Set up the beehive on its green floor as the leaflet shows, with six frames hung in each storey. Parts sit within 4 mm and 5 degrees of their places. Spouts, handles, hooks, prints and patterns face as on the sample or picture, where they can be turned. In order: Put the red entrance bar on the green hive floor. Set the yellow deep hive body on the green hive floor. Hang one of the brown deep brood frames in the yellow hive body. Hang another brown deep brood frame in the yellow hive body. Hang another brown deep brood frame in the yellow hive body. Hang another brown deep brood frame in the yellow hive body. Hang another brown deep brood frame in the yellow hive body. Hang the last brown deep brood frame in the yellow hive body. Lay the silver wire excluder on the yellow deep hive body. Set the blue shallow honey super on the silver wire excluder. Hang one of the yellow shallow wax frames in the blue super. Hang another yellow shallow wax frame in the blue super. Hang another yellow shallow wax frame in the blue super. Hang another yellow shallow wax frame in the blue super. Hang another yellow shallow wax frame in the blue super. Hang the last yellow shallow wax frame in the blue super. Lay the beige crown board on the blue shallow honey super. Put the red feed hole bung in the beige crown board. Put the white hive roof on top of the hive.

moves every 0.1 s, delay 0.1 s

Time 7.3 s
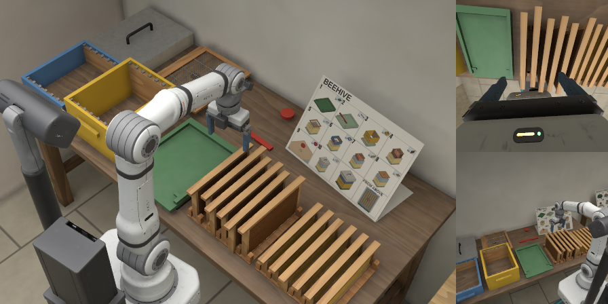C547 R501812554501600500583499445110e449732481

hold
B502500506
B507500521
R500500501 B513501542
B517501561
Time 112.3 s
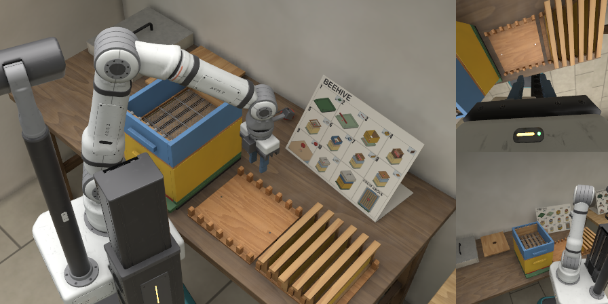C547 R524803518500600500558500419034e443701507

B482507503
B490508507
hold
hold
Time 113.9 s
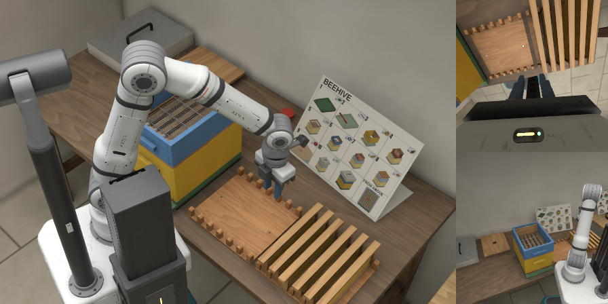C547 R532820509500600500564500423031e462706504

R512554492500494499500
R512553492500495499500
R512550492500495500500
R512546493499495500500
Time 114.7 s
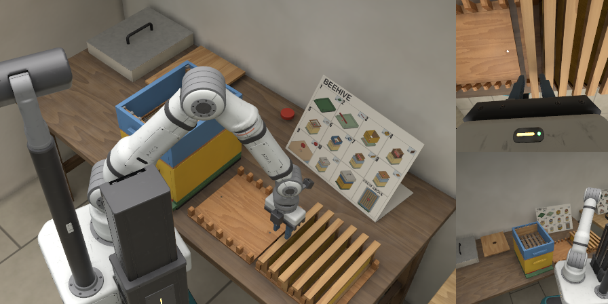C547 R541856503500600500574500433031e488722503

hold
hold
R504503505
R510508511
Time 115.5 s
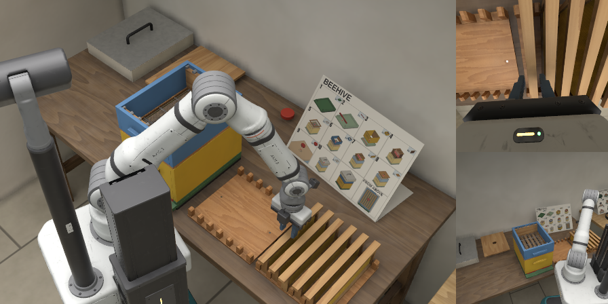C547 R547862510500600500574500433031e495728507

R503509503
R501503501
hold
R500499500500501500469
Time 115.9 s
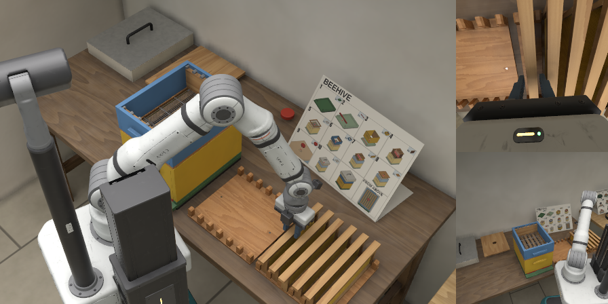C547 R549865512500600500574500433031e497730508

R500500500
hold
hold
hold
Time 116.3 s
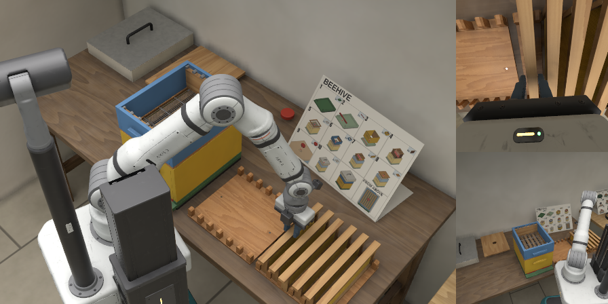C547 R549865512500600500573500432022e497730508

hold
R500498500
R500489500
R500477500
R499462500
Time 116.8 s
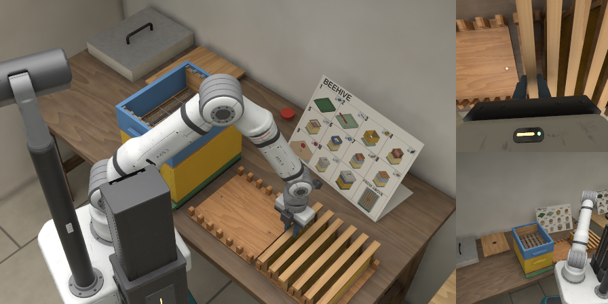C547 R549862512500600500573500432021e494727507

R498452501
R494446506
R488447512
R480452520
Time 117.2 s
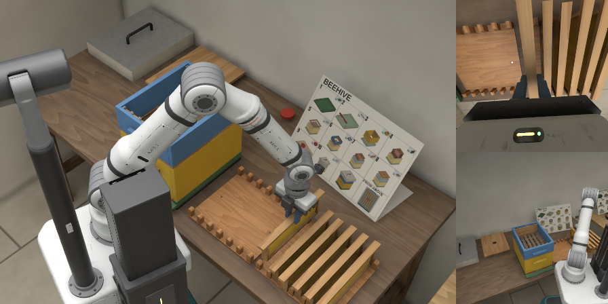C547 R547843513500600500573500432021e481716507

R474458526
R470464531
R467468534
R466470535
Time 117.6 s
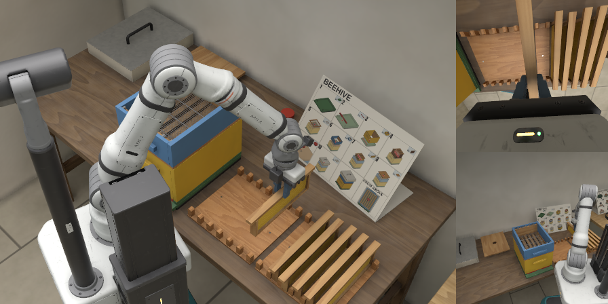C547 R536826524501600499573499432021e464707510

R466470535
R466470534
R466470534
R466469535
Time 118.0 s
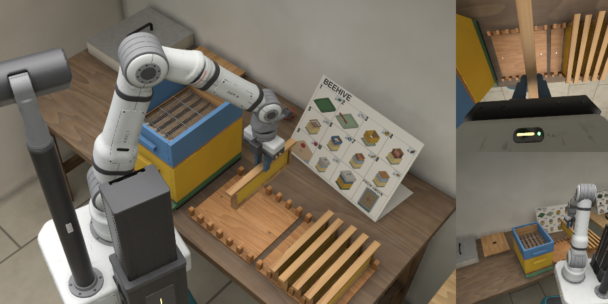C547 R522814538501600499573499432021e448702511

R466469535
R466470535
R466470535
R466470535
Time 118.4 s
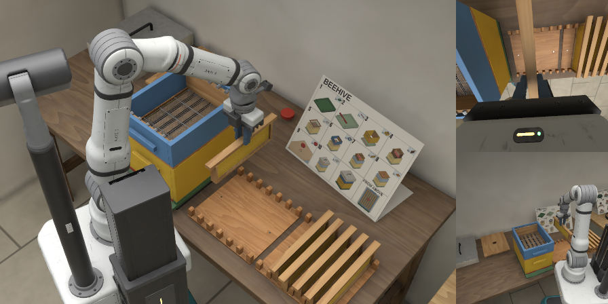C547 R508802552501600499573499432021e436700509

R466470535
R466472536
R464475538
R463480539
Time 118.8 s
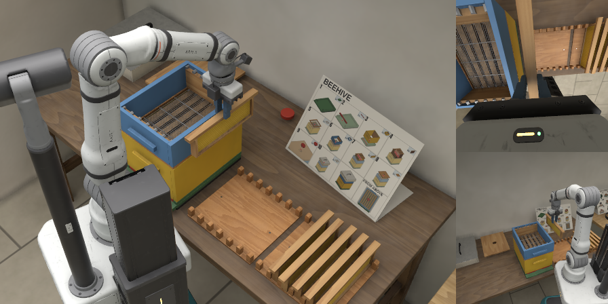C547 R493790566501600499573499432021e429699506

R462485540
R461491541
R460495542
R460498542
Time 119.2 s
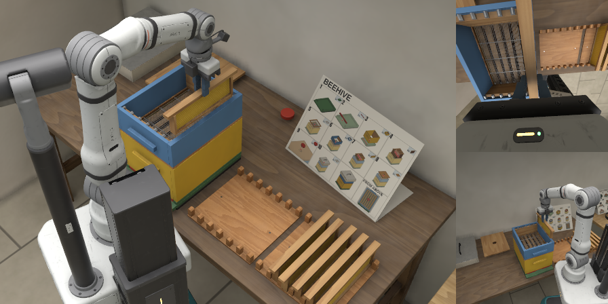C547 R477784581501600499573499432021e429699508

R460500542
R460501542
R460501542
R461501541
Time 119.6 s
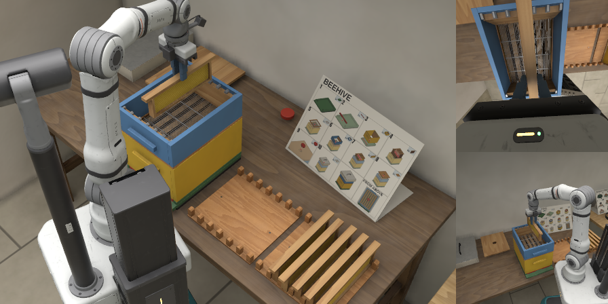C547 R461784598501600500573499432021e430700516

R464502538
R472503530
R481504521
R491503511
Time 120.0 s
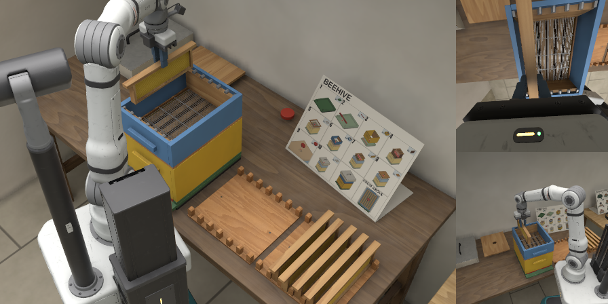C547 R448785611501600500573499432021e429702525

R497501504
R500500500500499500500
hold
hold
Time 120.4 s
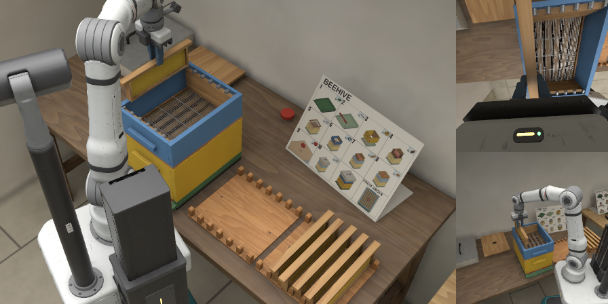C547 R446785613501600500574500433021e429702525

hold
hold
hold
R501499500
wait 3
R500509500
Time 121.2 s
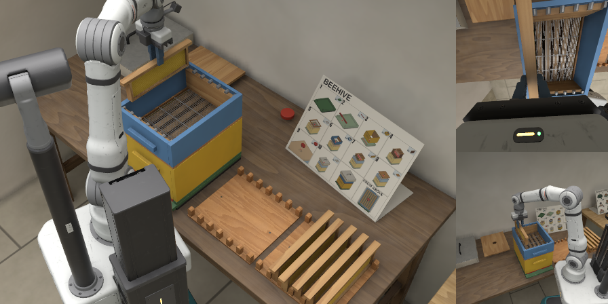C547 R446785613501600500574499433021e429702525

R500519499
R500532499
R500539500
R500540500
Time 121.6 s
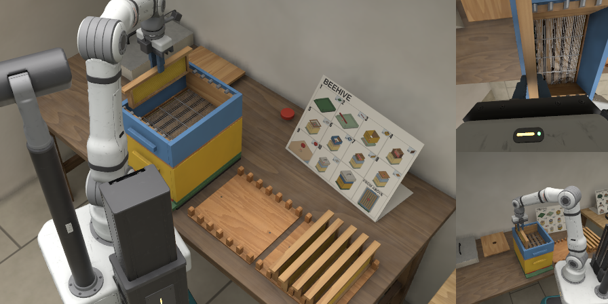C547 R446797613501600500574499433021e430703529

R501536500
R500527499501501500500
R500518499
R500509500
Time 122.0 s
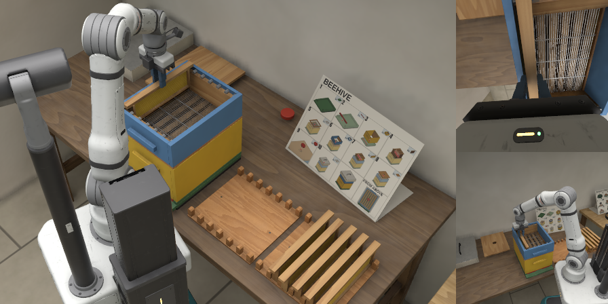C547 R446809613501600501573500432021e431704534

R500505500500500500510
R500501500500500500504
hold
hold
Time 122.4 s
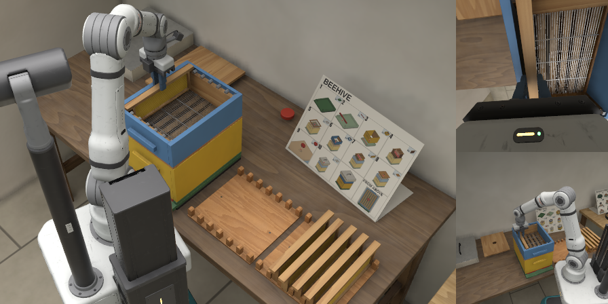C547 R446810613501600501573500432025e431705534

hold
hold
R501489499
R505480495500500500507
R516482481
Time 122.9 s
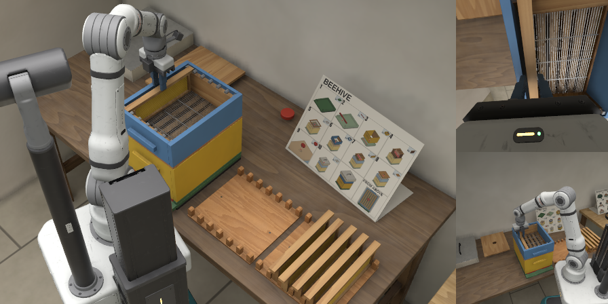C547 R447807613501600501573500432025e431704532

R528492467
R535498459
R537499457
R538500456
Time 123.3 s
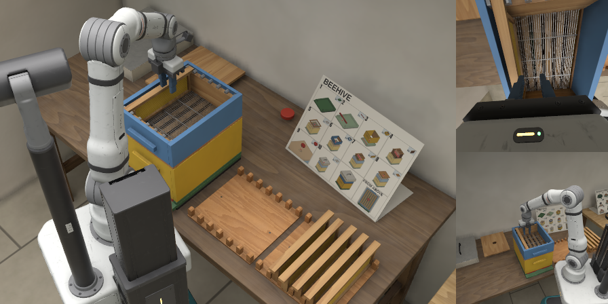C547 R458804599500600501573500432032e432701521

R538501456
R538501456
R538501456
R538503456
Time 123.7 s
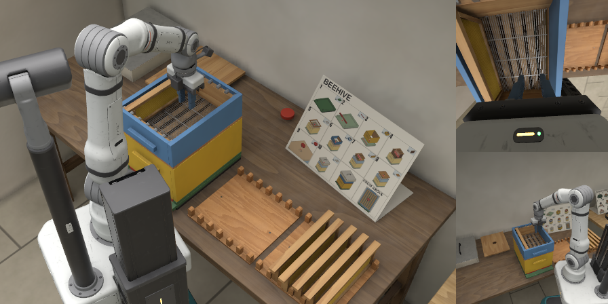C547 R474804582500600501573501432032e432700512

R538505456
R538510457
R538514457
R536520458
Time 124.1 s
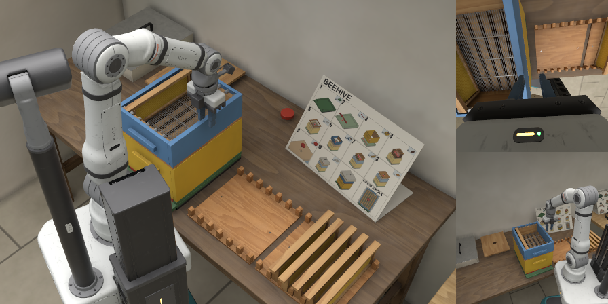C547 R489807564500600501573501432032e433699509

R535523460
R535526461
R535527461
R534528461
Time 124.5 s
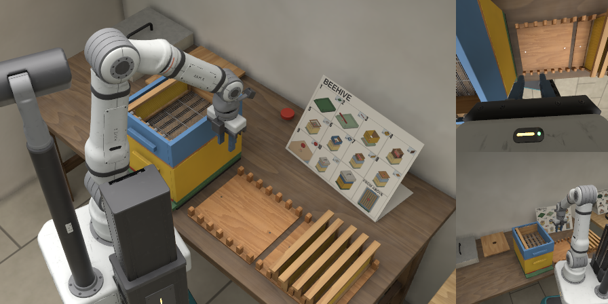C547 R503817548500600501573501432032e442701511

R534528461
R535528461
R535528461
R534528461
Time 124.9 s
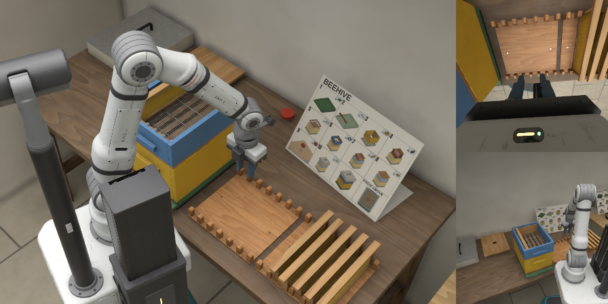C547 R517828532500600501573501432032e457705511

R534528461
R535528461
R535528462
R534528462
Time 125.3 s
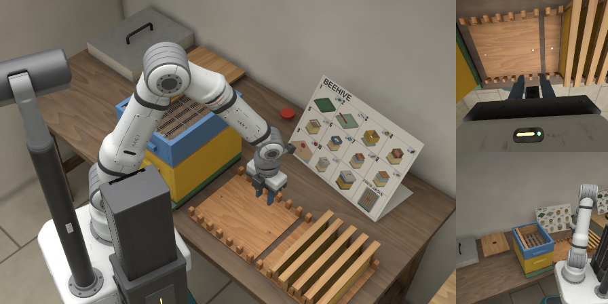C547 R531839516500600501573501432032e473711507

R534528462
R533527462
R530526466
R521523476
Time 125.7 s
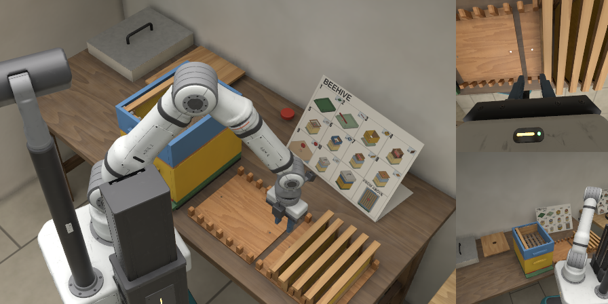C547 R544850501500600501573501432032e487721500

R512520487
R505512495
hold
hold
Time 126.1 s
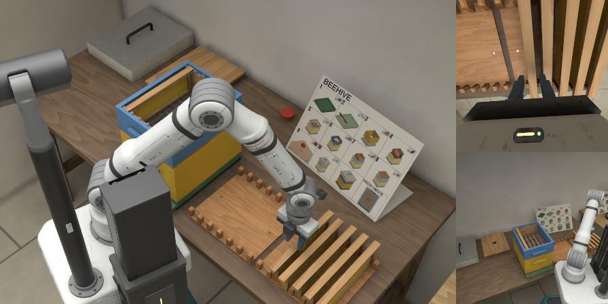C547 R549857496500600500573500432032e492725498

hold
hold
R505504506
R510509512
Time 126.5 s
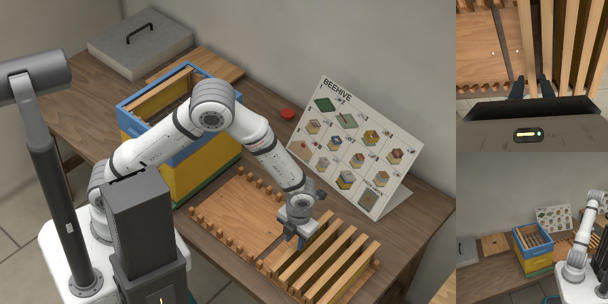C547 R549857496500600500573500432032e493725499

R516515519499499500500
R518518521
R514518516
R507516508
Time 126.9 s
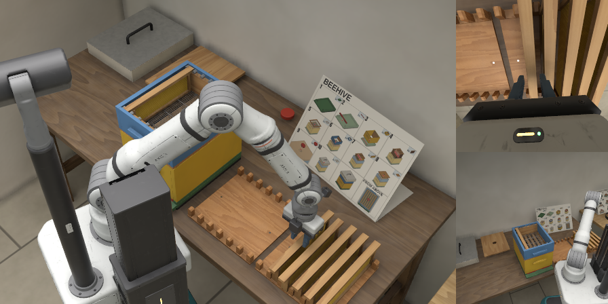C547 R555863503500600499574499433032e499732503

R502509503
R501503501
hold
R500500499500500500468
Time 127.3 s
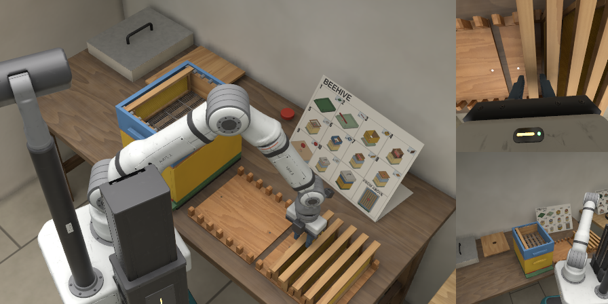C547 R557866505500600499574499433032e501734504

hold
hold
hold
hold
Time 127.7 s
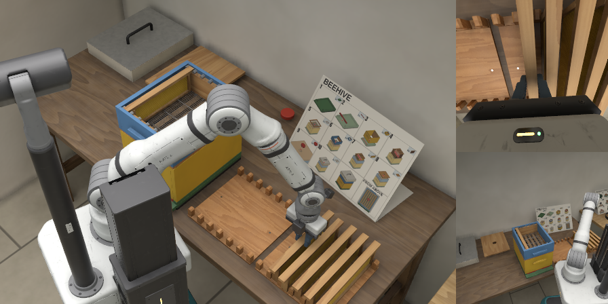C547 R557866504500600499574499433022e501734503

hold
R499498501
R499488501
R500475500
R500459500
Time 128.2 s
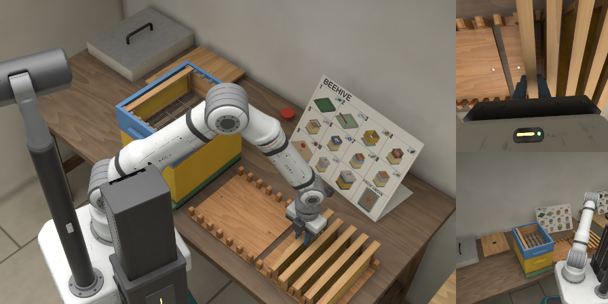C547 R556862505500600499574499433021e498731504

R498448502
R492443509
R484446516
R475454524
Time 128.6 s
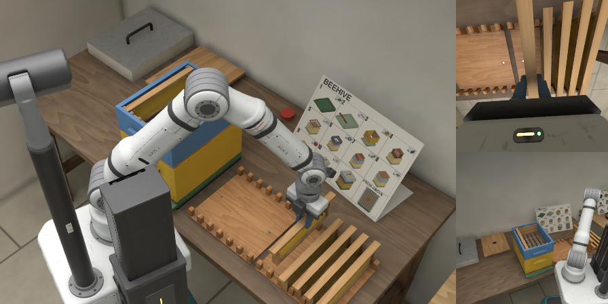C547 R553840508501600499574499433021e485719505

R469460531
R465466536
R463469537
R463471538
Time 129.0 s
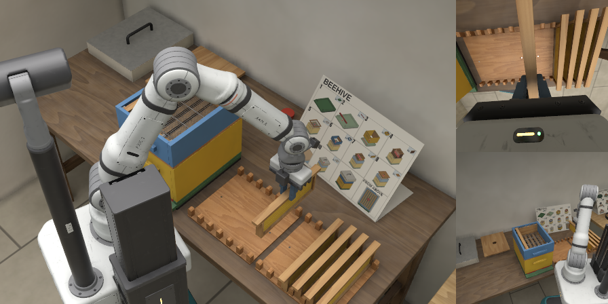C547 R539826521501600499574499433021e468709509

R463471538501500501500
R463471538
R462470538
R462470538
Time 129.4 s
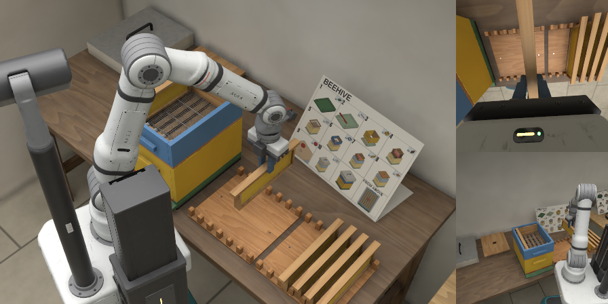C547 R524813536501600499574499433021e452703511

R462471538
R463471538
R463470538
R463470539
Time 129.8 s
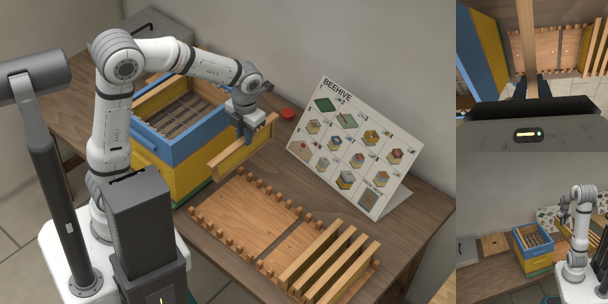C547 R508801551501600499574499433021e438700509

R463471539
R462473539
R461475540
R460479542
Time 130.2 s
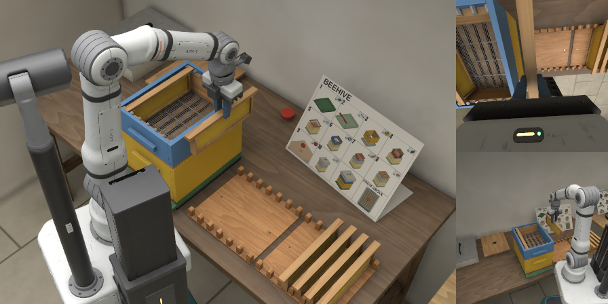C547 R493790567501600499574499433021e430699507

R459485543
R458491543
R458495544
R458498545
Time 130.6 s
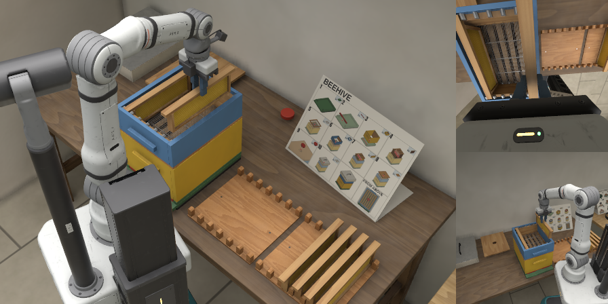C547 R476786584501600500574499433021e429699509

R458500545
R458501543
R461502540
R469503533
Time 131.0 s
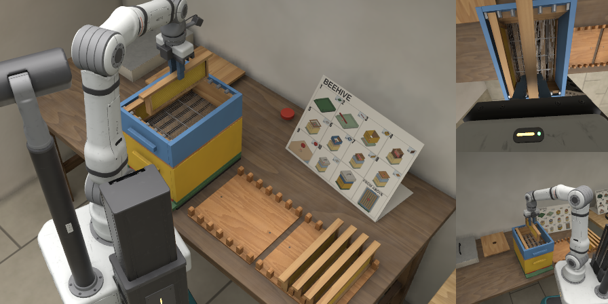C547 R459786600501600500574499433021e430700517

R479504524
R489503512
hold
hold
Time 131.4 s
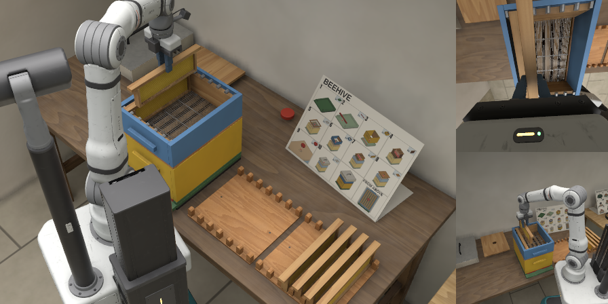C547 R453787606500600500574500433021e430701521

hold
R500510501
R500521501
R500534501
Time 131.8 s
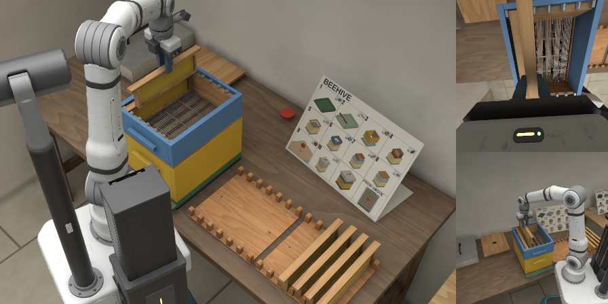C547 R453791607500600500574500433021e430701523

R500542500
R500544499
R500540500
R500530500
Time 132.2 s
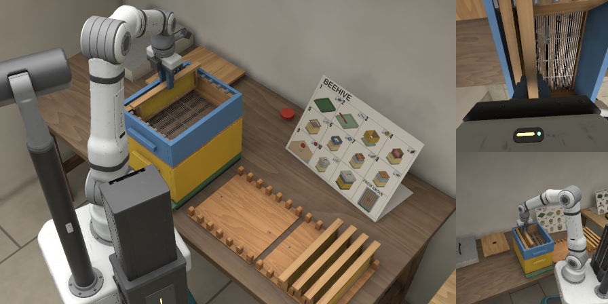C547 R453808607500600500574500433021e432703529

R500520500
R500510500
R500504500500500500510
R500501500500500500504
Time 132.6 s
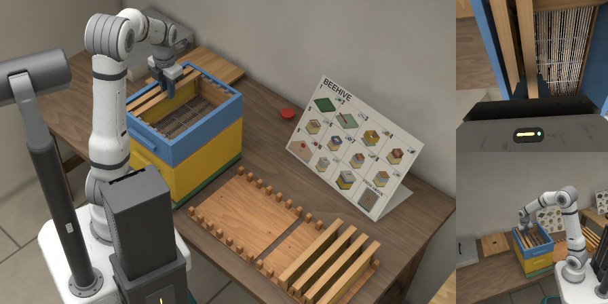C547 R453814607500600500574500433021e433704532

hold
hold
hold
hold
R501489499
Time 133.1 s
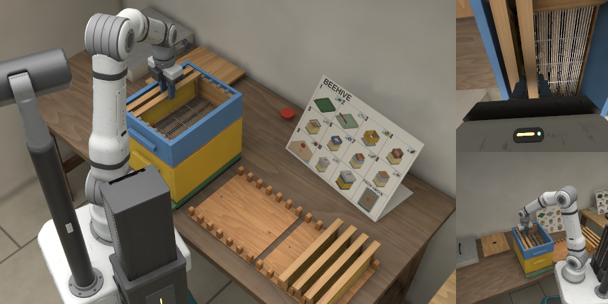C547 R453814607500600500574500433025e433704532

R503478496500500500507
R514476484
R525483470
R534491460
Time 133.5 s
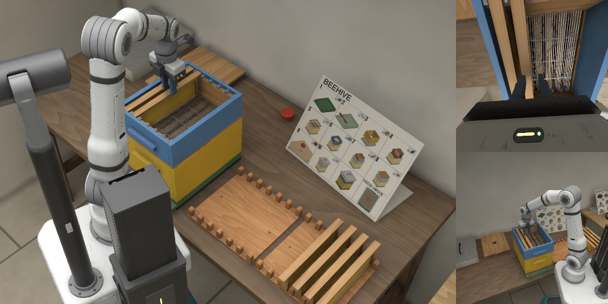C547 R458806601500600500574500433032e432702524

R537495456
R538498455
R538499455
R538501455
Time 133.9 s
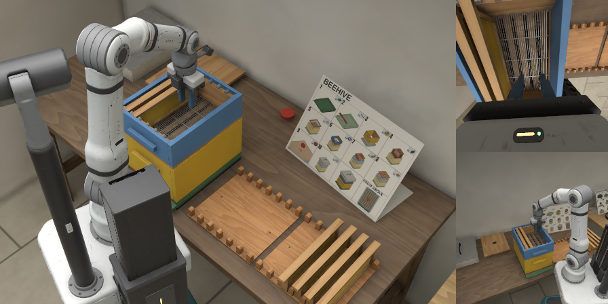C547 R474805583500600501574501433032e432700514

R538503455
R538507456
R537510457
R537515457
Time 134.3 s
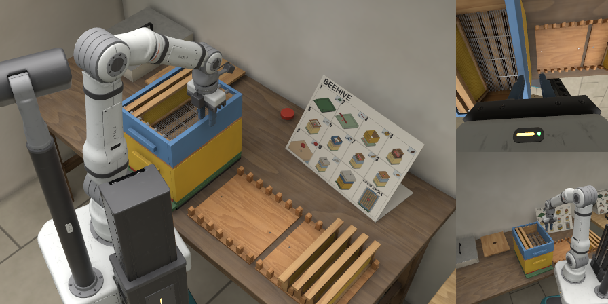C547 R489807565500600501574501433032e433699510

R536520458
R536523459
R535525459
R535526459
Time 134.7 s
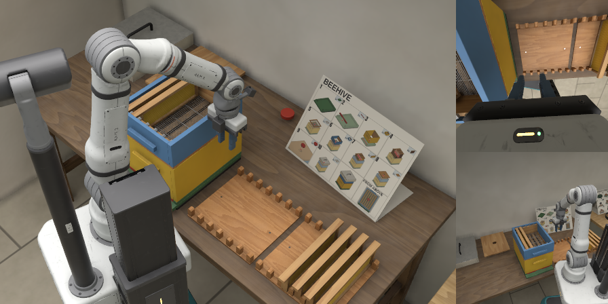C547 R503816548500600500574501433032e441700511

R534526459
R535526460
R535525460
R535526460
